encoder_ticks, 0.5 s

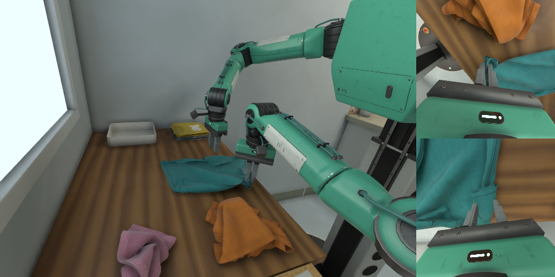R joints 74 45 -105 105 71 -68 47, 515 -219 858, -1 0 -100, 32 -95 0, 36. L joints 41 19 -71 108 46 -102 140, 433 11 865, -1 0 -100, 90 -44 -1, 5. Torso joints 740. Base. Camera 661 508 1227, -15 -90 -41, -99 13 8
2891,2560,849,3244,2856,1272,2579,36,2516,2264,1241,3273,2572,891,3642,5,740,0,0,2048

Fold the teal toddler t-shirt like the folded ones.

2856,2514,832,3223,2816,1299,2637,36,2516,2264,1241,3273,2572,892,3643,1,740,0,0,2048
